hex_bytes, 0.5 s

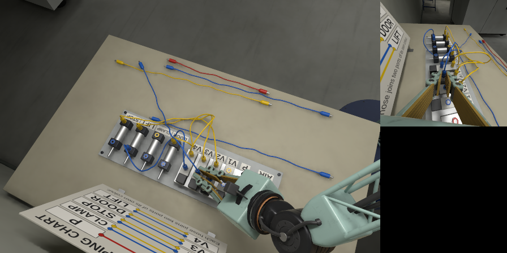R -19 751 145, -55 71 45, 64 1 77, 12. Camera 839, -7 92 37, 100 8 0

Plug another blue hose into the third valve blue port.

77D7FF874800800800FFF
